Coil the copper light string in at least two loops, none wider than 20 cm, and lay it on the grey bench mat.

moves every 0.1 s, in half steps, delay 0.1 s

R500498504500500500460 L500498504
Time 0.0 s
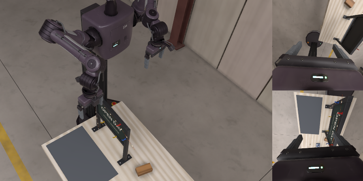C549 R470778449500600500568500573110e422705508 L547759521500600500432500427110e539688608

R500500504501496497460
R500502504503488497460e509490505
R500504504507478490500
R502506504510470487460 L500500504
R502512504509460481460e499508494
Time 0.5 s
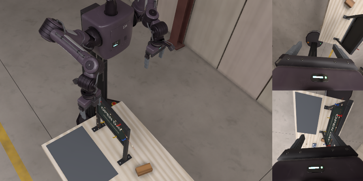C549 R470779450505600504559493581086e422704509 L548759521500600500432500427110e539688607

R502516505511450475460e497510493
R503514507510442469460
R505516506510438463500
R506518508505436458500
R506518508502436455500
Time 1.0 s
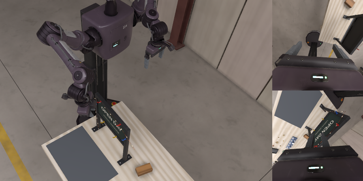C549 R471783450526594523505475597024e420707507 L547759521500600500432500427110e539688607

R506516508499438452500
R507516510495440450500
R509516509492444447500
R509516509488446444500
R509514511485450441500
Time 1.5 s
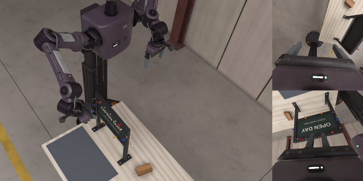C549 R474789452549576542443493582024e416714503 L547759521500600500432500427110e539688608

R509512511484454439500
R511512510481458438500
R512512512478462435500
R513510514475466434500
R512510512474470433500
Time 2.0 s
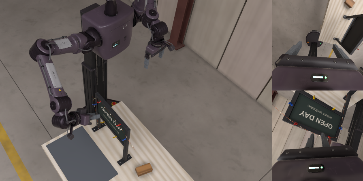C549 R477793454567550555426547548024e409727499 L547759521500600500432500427110e539688608

R512510512472476432500
R513508514471480430500
R513506514471484434500
R511506515473490440500
R511502515476494447500
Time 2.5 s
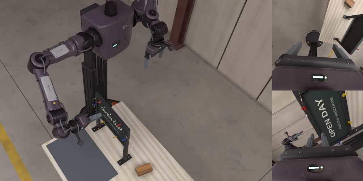C549 R480796456577518561466593516024e402746497 L547759521500600500432500427110e539688608

R510500513481498456500
R505500511485500465500
R502500510489500476500
R501500508492500488500
R501498508496500495500
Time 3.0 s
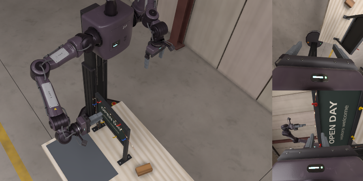C549 R482797457579501561499600501024e402758496 L548759521500600500432500427110e539688608

hold
R499496507
hold
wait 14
Re495506504
hold
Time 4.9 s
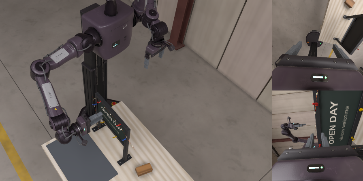C549 R482797457579500561500600500024e403758496 L547759521500600500432500427110e539688608

hold
Re502500499
Re504500498
Re503502497
Re502504499
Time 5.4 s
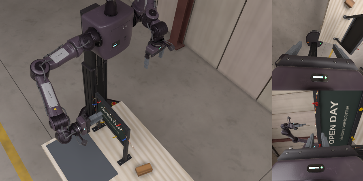C549 R482796457579500561500600500024e402758496 L547759521500600500432500427110e539688608

Re501504497
Re501502497
Re501502497
Re502504499
Re501504497
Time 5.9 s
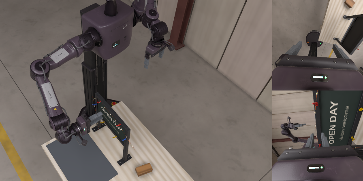C549 R482797457579500561500600500024e402758496 L547759521500600500432500427110e539688608

Re501504497
Re501502497
Re501502497
Re503504497
Re503504497
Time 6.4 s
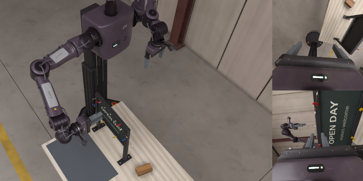C549 R482797457579501561500600500024e402758496 L547759521500600500432500427110e539688608

Re503504497
hold
hold
R508494514
R521494523
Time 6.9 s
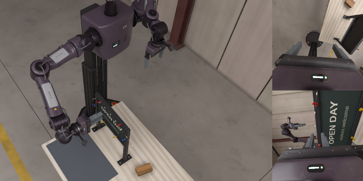C549 R482797457579500561500600500024e402758496 L547759521500600500432500427110e539689608

R534492531499502498500
R538490536
R532492534
R524494529
R513496520
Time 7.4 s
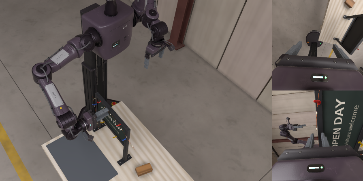C549 R490795463580500560501600499024e405762494 L548759521500600500432500427110e539689608

hold
hold
R503496512500498500476
hold
hold
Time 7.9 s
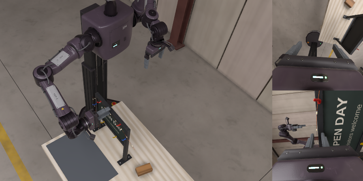C549 R491795464580500560501600499024e406764493 L547759521500600500432500427110e539689608

R502496510502500499500
hold
hold
hold
hold
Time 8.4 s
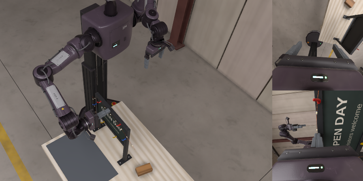C549 R491795464580499560501600500000e406764493 L547759521500600500432500427110e539689608

hold
R503486512 L503496503496500502460
R501476513 L507492501495498504460
R500466511 L509486500492496508460
R499458512500500500500 L513484499491496509500
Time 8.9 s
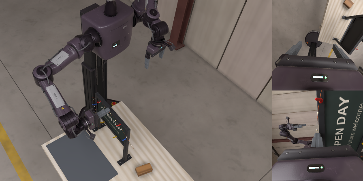C549 R491793465580500561501600500000e406764493 L548758520499600499432498427110e540689609

R497450512500498500500 L515480494488496512500
R494442511500496500500 L515474489487494515460
R491432510498494501500 L518470486483492516460
R490424511499492503500 L519466485480492520467
R489414514499490503500 L522462486481492522500
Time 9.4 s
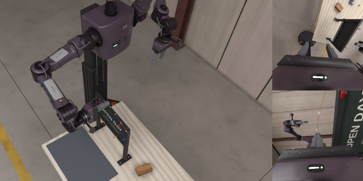C549 R490779466578500563500600499000e403758495 L552752517487598486437481424054e550690613

R484406514498488501500 L525460482479492522500
R480400513498486501500 L524460481479492522500
R476394511499488503500 L524460481479492522500
R475392509499492503500 L522460479482490523500
R475390507 L521458478482492523500
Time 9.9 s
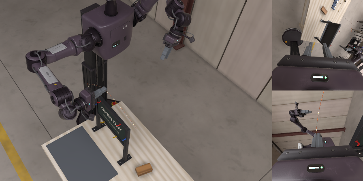C549 R485753468570503572498600498000e398746501 L559741511469589466450455426036e565695618

R473388508500498500500 L521458478480492524500
R474386510e504486500 L521458478481492526500
R480388513e508490494 L518456477481494526500
R485388515e511496491 L517458475483494525500
R495396522e513500485 L515460476484494523500
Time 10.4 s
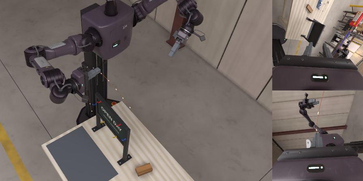C549 R479722469568505573497600497000e398741502 L565730504452572449469432433036e577703619

R505406526e518502481 L514462476484494523500
R514420531e519510478 L510466478486496522500
R524436535503500497500e522512479 L506470480488498518500
R528446538e523502479 L505474482489496516500
R530454537e524498481 L502476484489496516500
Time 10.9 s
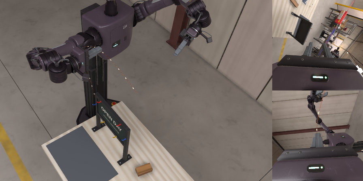C549 R481697476568504573497600497000e403741498 L568720496442554439487420442036e583711616

R533458540 L500476485489498516500
R534464542501502497500 L500478485490498513500
R536468541 L501480482490498513500
R535474539 L496480482491498515500
R535482539 L495482483491498515500
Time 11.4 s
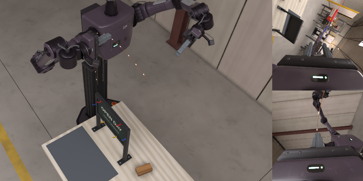C549 R491687485569502573498600499000e410741493 L569714490437539433500414449036e586717612

R534486537 L495482483490498513500
R534488537501500497500e527524482 L495482483490498513500
R532490534e509528490 L493484484492498512500
R527494532e489520505 L492488486492500512500
R521496532e485512506 L488488488492500512500
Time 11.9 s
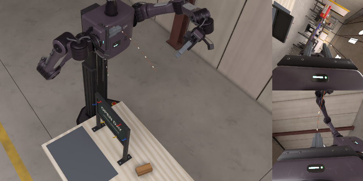C549 R501684494569501573499600499000e416745488 L568710484434526429512411456036e588722608

R520498530e495506502 L488490488494498511500
R525498531502500499500e504502500 L488490488492498512500
R535502535e505500498 L486490484489500516500
R541504539e505496498 L484490479490500517500
R538504536e505494498 L485490481491500515500
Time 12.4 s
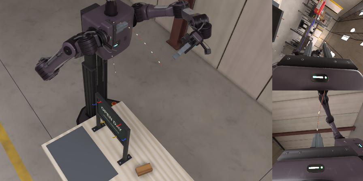C549 R508684502569501573499600500000e414747488 L564707479432512428524410463036e589728604

R530504533e507494497 L484492488492500512500
R520502526e505494498 L486494493493498510500
R513502520e505496498 L490496498494500507500
R506500515e505498498 L496496502497500503500
Re504498498
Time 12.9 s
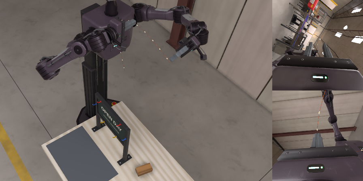C549 R516685508569501573500600500000e415746488 L561706474431500427533411468036e590734600

L500500504
hold
hold
hold
R501498506 L499498507
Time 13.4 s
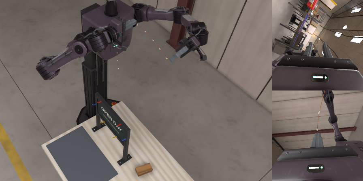C549 R517685509569501573500600500000e415746488 L561706474432500427534411468036e589734600

R501498508 L498498510
L500498509
R499498507
hold
hold
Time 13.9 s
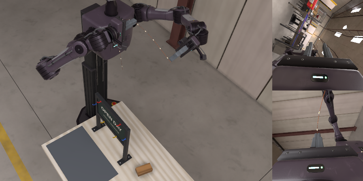C549 R517685509569501573499600500000e415746488 L560706474432500427534411468036e590734601

hold
hold
hold
hold
hold
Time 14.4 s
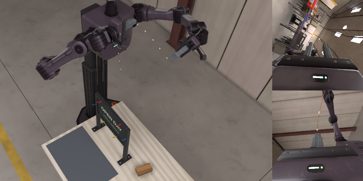C549 R517685509569500573500600500000e415746488 L560706474432500427534411468036e590734601

hold
hold
hold
hold
hold
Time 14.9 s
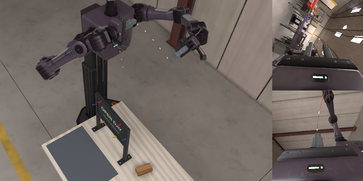C549 R517685509569500573500600500000e415746488 L560706474432500427534411468036e590734601

hold
hold
hold
hold
hold
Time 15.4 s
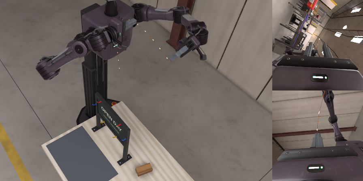C549 R517685509569500573500600500000e415746488 L560706474432500427534411468036e590734601

hold
hold
hold
hold
hold
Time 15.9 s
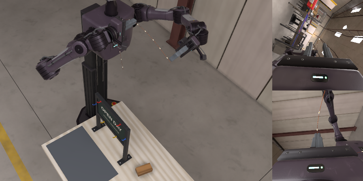C549 R517685509569500573500600500000e415746488 L560706474432500427534411468036e590734601

hold
hold
hold
hold
hold
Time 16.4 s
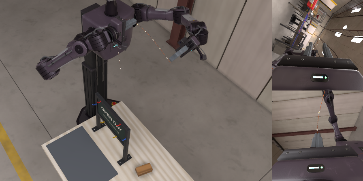C549 R517685509569500573500600500000e415746488 L560706474432500427534411468036e590734601

hold
hold
hold
hold
L493498499500500500495
